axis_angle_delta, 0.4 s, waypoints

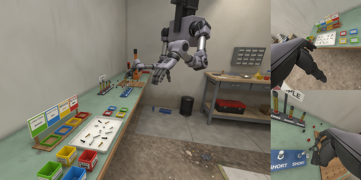R 440 -345 117, -1 0 -100, 35 -94 0, 13, tips 15 27 108, 23 65 109, 5 45 64, -12 42 58, -28 40 52. L 593 425 283, 0 0 -100, -100 0 0, 96, tips 15 12 123, 26 -105 124, 5 -106 125, -16 -106 122, -40 -102 103. Base. Camera 1080 1004 464, -45 -84 -31, -88 47 2

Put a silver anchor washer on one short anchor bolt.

right position: 1.3 1.5 -1.6; rotation: 0.59 -0.69 0.41 0.2; gripper: 0.0; thumb: 0.1 0.5 -0.1; index: 0.0 -0.4 -0.1; middle: 0.0 -0.1 0.0; ring: 0.0 0.0 0.0; little: 0.0 0.0 0.0
left position: 0.0 0.0 0.0; rotation: -0.79 0.60 -0.14 0.1
base: 0.0 0.0 0.0
